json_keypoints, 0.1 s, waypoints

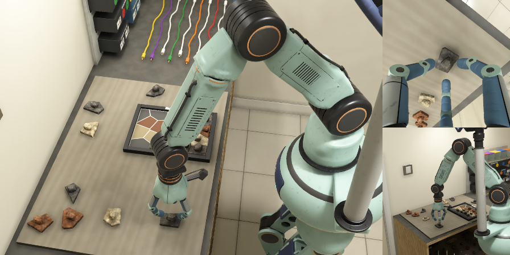R 382 202 71, 0 0 -100, -2 100 0, 44, tips 0 -30 146, 26 15 146, -26 15 147. Base. Camera 222 876 1145, 11 -67 -73, -99 -17 1
{"arm": {"points": [382.6, 202.0, 190.9, 382.7, 169.7, 71.0, 381.5, 233.6, 70.8], "thumb": [0.0, -30.0, 146.3], "index": [26.1, 14.9, 146.3], "middle": [-26.0, 14.9, 146.6]}, "base": [0.0, 0.0, 0.000]}

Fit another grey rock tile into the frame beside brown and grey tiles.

{"arm": {"points": [382.7, 201.7, 183.9, 382.7, 169.5, 63.8, 381.6, 234.3, 63.9], "thumb": [0.0, -30.9, 145.3], "index": [27.3, 15.7, 146.4], "middle": [-26.3, 15.3, 145.8]}, "base": [0.2, 0.0, 0.000]}
